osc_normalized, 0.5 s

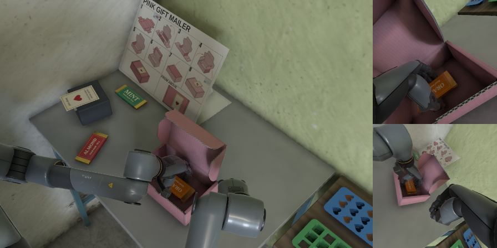R 523 -221 166, 4 4 -100, 69 72 6, 0, tips 15 42 122, 24 52 125, 6 54 124, -13 51 121. L 540 -17 19, -1 0 -100, -100 -7 1, 58, tips 17 -9 124, 27 -84 125, 6 -84 124, -16 -84 122. Base. Camera 138 -507 1024, 44 49 -75, 74 -68 0

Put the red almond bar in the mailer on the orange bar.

[0.000, 0.000, 0.000, 0.000, 0.000, 0.000, 1.00, 0.000, 0.000, 0.000, 0.000, 0.000, 0.000, 0.000, 0.000, 0.000, 0.000, 0.000, 0.000, -0.104, 0.032, 0.356, 0.008, -0.053, 0.015, -0.22, 0.000, 0.000, 0.000, 0.000, 0.000, 0.000, 0.000, 0.000, 0.000, 0.000, 0.000, 0.000, 0.000, 0.000, 0.000]
